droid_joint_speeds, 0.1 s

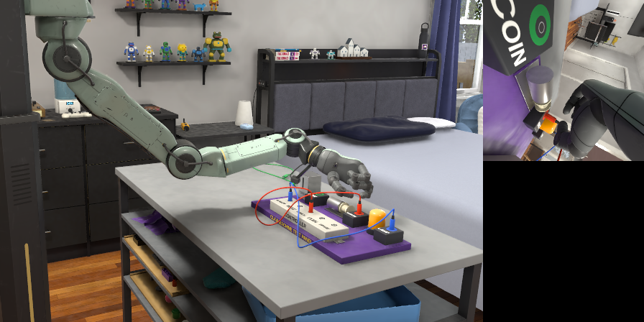R joints 30 41 61 -59 -62 -18, 623 -552 92, -51 -78 -36, 85 -51 -9, 7, tips 22 38 129, 24 76 131, 8 52 89, -14 49 79. Torso joints 534. Base. Camera -614 -1278 536, 70 67 -24, 69 -72 2

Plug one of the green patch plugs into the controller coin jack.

[-0.08, 0.19, 0.50, 0.75, -0.71, -0.40, 0.90, 0.000, 0.000, 0.000, 0.000, 0.000, 0.000, 0.000, 0.000, 0.000, 0.000, 0.000, 0.000, 0.000, 0.000, 0.000, 0.00]
